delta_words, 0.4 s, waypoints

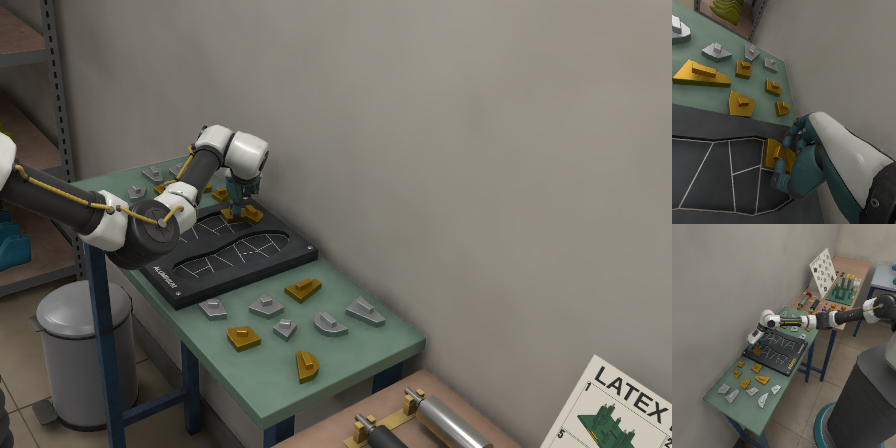R -169 794 1402, -2 100 5, -18 -5 98, 11, tips 18 28 108, 19 62 109, 6 45 63, -10 43 56, -22 42 51. Base. Camera 829, 3 50 86, 100 -7 0

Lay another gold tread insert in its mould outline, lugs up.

R left 12 up 16 away 3 cw 5 tipright 3 open 8t499495498i498508499m500499509r500497507l501497506 B500500500
